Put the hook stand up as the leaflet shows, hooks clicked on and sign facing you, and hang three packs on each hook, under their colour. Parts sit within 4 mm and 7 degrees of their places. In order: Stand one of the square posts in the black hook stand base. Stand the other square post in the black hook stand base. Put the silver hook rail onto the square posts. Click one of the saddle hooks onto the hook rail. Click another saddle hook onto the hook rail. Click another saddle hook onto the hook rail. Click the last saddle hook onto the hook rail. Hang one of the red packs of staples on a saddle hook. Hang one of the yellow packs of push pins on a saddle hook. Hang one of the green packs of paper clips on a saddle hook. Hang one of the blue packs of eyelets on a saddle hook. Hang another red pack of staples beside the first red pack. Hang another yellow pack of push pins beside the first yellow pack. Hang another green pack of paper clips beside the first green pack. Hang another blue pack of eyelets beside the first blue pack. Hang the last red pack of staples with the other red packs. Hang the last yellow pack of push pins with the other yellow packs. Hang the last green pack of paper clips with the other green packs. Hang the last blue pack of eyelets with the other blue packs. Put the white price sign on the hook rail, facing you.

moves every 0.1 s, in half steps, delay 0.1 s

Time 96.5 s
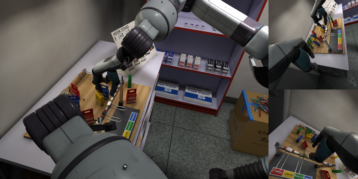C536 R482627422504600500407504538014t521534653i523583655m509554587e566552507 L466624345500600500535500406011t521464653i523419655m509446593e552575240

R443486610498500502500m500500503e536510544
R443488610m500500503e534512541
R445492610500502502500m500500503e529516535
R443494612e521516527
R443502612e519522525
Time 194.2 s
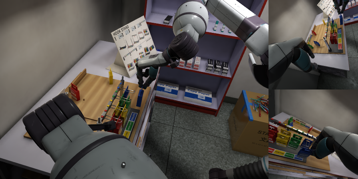C536 R520634441488599499411489543000t522547653i526564655m509556578e594553533 L466624345500600500535500406011t521464653i523419655m509446593e552574240

R498504500
R500500500
hold
hold
R491502506499504496500
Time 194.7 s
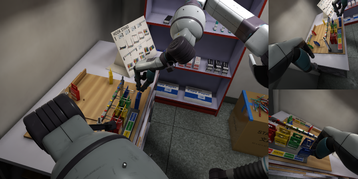C536 R519637441488599499411489544000t522547653i526564655m509556578e593555532 L466624345500600500535500406011t521464653i523419655m509446593e552574240

R483502509501506494500
R475500511501506494500
R475500509501504496500
R473502507
R474506505
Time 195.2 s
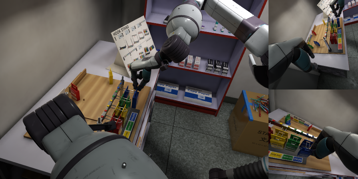C536 R516637443492600500412493547000t522547653i526564655m509556578e591555531 L466624345500600500535500406011t521464653i523419655m509446593e552574240

R480508504e493500495
R488506502
hold
hold
hold
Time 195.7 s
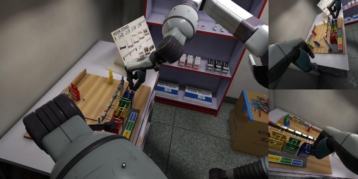C536 R511638444492600500412493547000t522547653i526564655m509556578e590555530 L466624345500600500535500406011t521464653i523419655m509446593e552574240

R500502502t503509498i500498499
Rt501503499i500499500
R500502500t500499500i500501500
hold
Ri500501501
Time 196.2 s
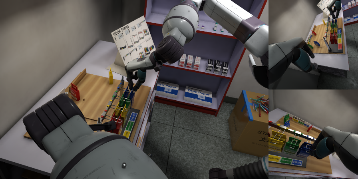C536 R511639444492600500412493547000t522545654i526564655m509556578e590555530 L466624345500600500535500406011t521464653i523419655m509446593e552574240

R500494500t500500499
R500470500t500498499i499505501
R498442500t500494500i498509501m500499504e516468501
R487424504500496500500t500491500i498512500m500498509e523464504
R470424512500488500500t500494500i499508499m500498509e527468505
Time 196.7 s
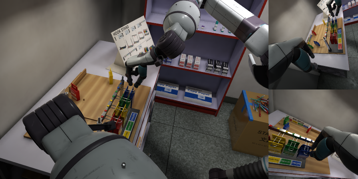C536 R511633444492600500412493547000t521542653i525569656m509556579e591553530 L466624345500600500535500406011t521464653i523419655m509446593e552574240

R441442523500478500500t500499500m500499508e524488510
R416462531500470500500t500502500m500500506e516502509
R395482539500464500500t500503500m500500503e508514511
R384496543500460500500m499501503e497522507
R378500544498456502500e488528502
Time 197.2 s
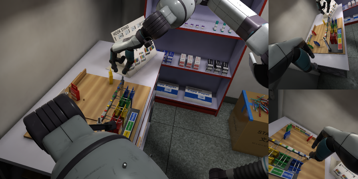C536 R492620451493600500404494526006t521539653i524576655m509554591e595550532 L466624345500600500535500406011t521464653i523419655m509446593e552574240

R378502544498456502500t500501500i500499500e479530498
R380506546498456502500e468532490
R382512546500456502500e458536483
R386530543501456504500e452550480
R393546540499456504500e445566477
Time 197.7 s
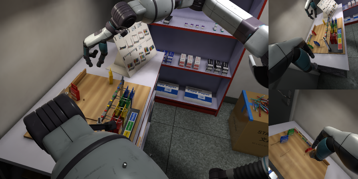C536 R466621460495600498400495492005t521540653i524576655m508555593e588556530 L466624345500600500535500406011t521464653i523419655m509446593e552574240

R403568536498456502500e438580471
R409582535500456502500e434592463
R416596531500456502500e431602454
R422596528500460502500
R441594521500470502500
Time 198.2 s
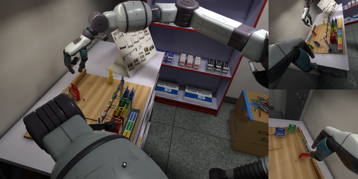C536 R439639470496600496413494451005t521540653i524576655m508555593e572576521 L466624345500600500535500406011t521464653i523419655m509446593e552574240

R463584511500480502500
R485548505
R496518501
hold
hold
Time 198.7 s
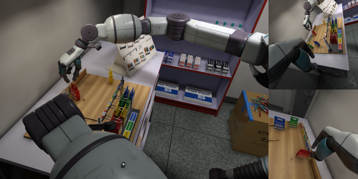C536 R432653472496600495420494441005t521540653i524576655m508555593e564591512 L466624345500600500535500406011t521464653i523419655m509446593e552574240

R500500500
R498506500500498500500t500503500i500497500
R500516500t500505500i500496500
R502526500500498500500i500496500
R502528500t500504500i501496500e498508498
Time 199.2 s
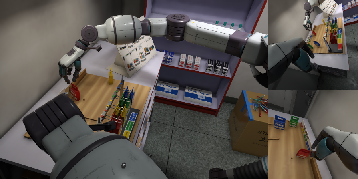C536 R432654472496600495420494440001t521543653i524573655m508555593e564592512 L466624345500600500535500406011t521464653i523419655m509446593e552574240

R502522498500498500500t500504500i501496500
R500510498t500504500i501496500
Rt500504500i500495500
R500500500
Rt500503499i500497499m500500499
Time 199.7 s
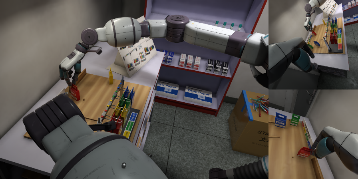C536 R432658472496600495421494439000t522548654i525568655m508555593e563593512 L466624345500600500535500406011t521464653i523419655m509446593e552574240

Rt501507497i501494497m501499496
Rt501509496i502492496
Rt501508497m500500496
Rt500508498m500500496
R500496500m500500496
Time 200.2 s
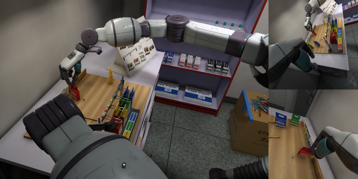C536 R433658472496600495421494439000t522549652i525567654m509554588e563594512 L466624345500600500535500406011t521464653i523419655m509446593e552574240

R502476498t501508498m500500496
R507450495500504500500m500500496
R519424480500512502500
R535410467500518500500m500500496e533426537
R547400455498522500500e535410536
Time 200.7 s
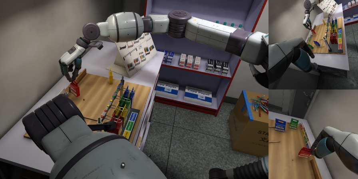C536 R435648470495600496418494444000t522550653i525567654m509554582e566589514 L466624345500600500535500406011t521464653i523419655m509446593e552574240

R550398450498524500500e540404531
R550398448498526500500m500501498
R550400448498526500500
R552402448498526500500
R553406446498526500500e533416504
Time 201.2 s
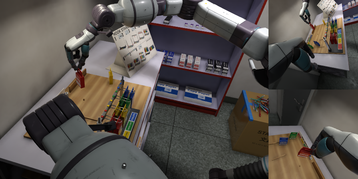C536 R447623457493600496407492463000t522550653i525567654m509555579e575566522 L466624345500600500535500406011t521464653i523419655m509446593e552574240

R558420441498528498500e528418497
R565436433498528498500e523430494
R574458426498526498500e521440492
R579476419498526500500e514446487
R582490414498526500500e507452482
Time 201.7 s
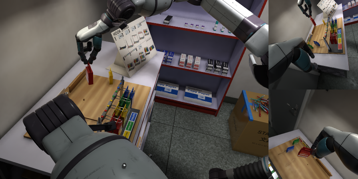C536 R464607441492600496401491486000t522550653i525567654m509555579e582548521 L466624345500600500535500406011t521464653i523419655m509446593e552574240

R586494411498526500500e498458476
R588502411500526498500e490458467
R588498411500526498500e484454458
R587500409500528498500e477454449
R587500409498528498500e471456442
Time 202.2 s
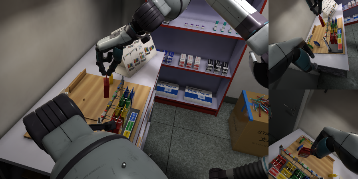C536 R486606419489599496401490509000t522550653i526567654m509555579e582536515 L466624345500600500535500406011t521464653i523419655m509446593e552574240

R588502411498526498500e468456433
R582506414500526498500e465458427
R574522426500524498500e460470424
R560542436500522498500e456484427
R541564456500520498500e452504437
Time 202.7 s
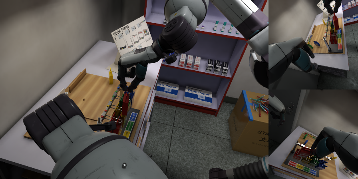C536 R506609399488599497406489531000t522550653i526567654m509555579e574526500 L466624345500600500535500406011t521464653i523419655m509446593e552574240

R524588473500518498500e448524446
R508602490500514498500e448542461
R496602499500510500500e452550470
R487586504e464546482
R481562506500502500500
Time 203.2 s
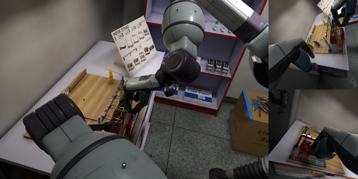C536 R509631394488599498410490543000t522550653i526567654m509555579e562533488 L466624345500600500535500406011t521464653i523419655m509446593e552574240

R485532505
hold
R500500500
R502500500
hold
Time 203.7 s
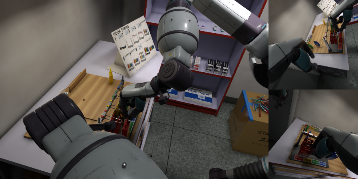C536 R507637395488599498410490543000t522550653i526567654m509555579e559538487 L466624345500600500535500406011t521464653i523419655m509446593e552574240

R494500503500504498500
R487500504499510496500
R479502506499514494500
R477502506499514496500
R477502506500514498500
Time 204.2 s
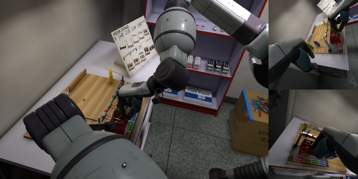C536 R504637396491600498413493549000t522550653i526567654m509555579e558539486 L466624345500600500535500406011t521464653i523419655m509446593e552574240

R479500506500512500500t502508498m500501500
R479500506500508500500
R479500506e499496496
R482500503e499496496
R490498502
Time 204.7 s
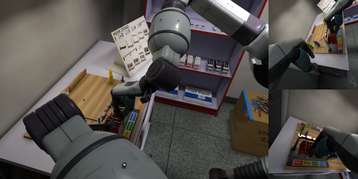C536 R499637398491600499417494555000t522550653i526567654m509556579e556540484 L466624345500600500535500406011t521464653i523419655m509446593e552574240

R500500500500498500500
R504502499500494500500
R504504499500486500500
R500508500500478500500
R498506502500478500500
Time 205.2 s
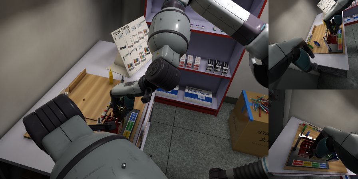C536 R499638397492600498414493550000t522550653i525567654m509556579e557540485 L466624345500600500535500406011t521464653i523419655m509446593e552574240

R498504502
R500500500498496502500
hold
hold
hold
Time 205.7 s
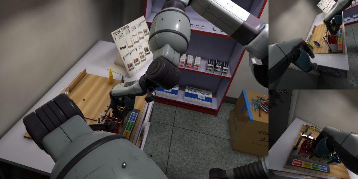C536 R498638397491600497410493543000t522550653i525567654m509556579e558541489 L466624345500600500535500406011t521464653i523419655m509446593e552574240

Rt501498500i500499500
Rt502498499i500499500
Ri500499500
Rt503498499
Rt502496500
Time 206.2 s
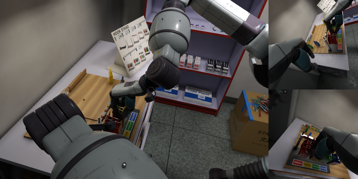C536 R498638398491600497410493543000t523547652i525568655m509556579e558541489 L466624345500600500535500406011t521464653i523419655m509446593e552574240

Rt501494501
Rt499491502
Rt499491502
Rt499491501
Rt499491501
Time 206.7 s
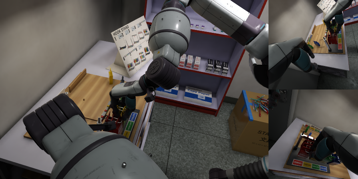C536 R498638398491600497410493543002t523539654i525567655m509556579e558541489 L466624345500600500535500406011t521464653i523419655m509446593e552574240

Rt498495500
Rt498500500
Rt498503499
R498498500500500498500t499504499
R498492500
R498484500e506488499
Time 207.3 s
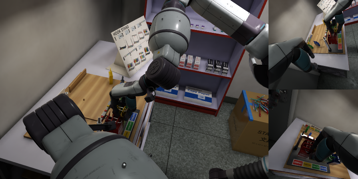C536 R498638397491600497410493543007t520534654i525567655m509556579e558541489 L466624345500600500535500406011t521464653i523419655m509446593e552574240

R500476500t500500499e510478500
R500468500t500499500
R502460500
R502466502i500501500
R500480500t500499500
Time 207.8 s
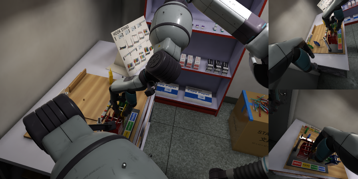C536 R498633397492600497410494543006t520535653i525567655m509556579e560537489 L466624345500600500535500406011t521464653i523419655m509446593e552574240

hold
hold
hold
R492494548500494500500t501506500i498508500m500499511e528498542
R485488596502490500500e556500585
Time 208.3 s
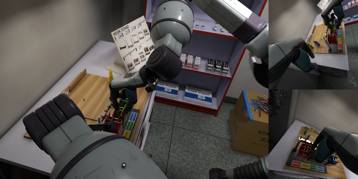C536 R498629397492600497410494543008t520534653i525568655m509556579e561536490 L466624345500600500535500406011t521464653i523419655m509446593e552574240

R480482628500488500500m500500509e574508609
R483482629500488500500m500500503e578514604
R480484626500488500500t500501500m500500503e581514597
R481488619502488500500e579520589
R479492620502488500500m500500502e578524581
